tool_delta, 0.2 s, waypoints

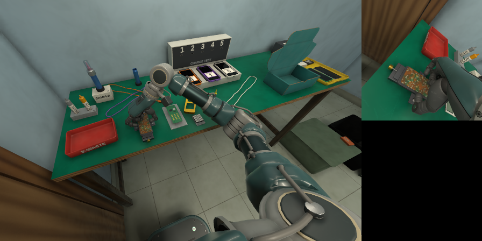R -152 438 349, 0 100 -1, -93 -1 -36, 30, tips 16 16 107, 16 78 108, 6 43 74, -10 40 66, -22 39 60. Camera 454, 0 76 65, 100 0 0

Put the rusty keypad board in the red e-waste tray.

R500500499500500500496t500500500i501490500m500500500r500500500l500500500
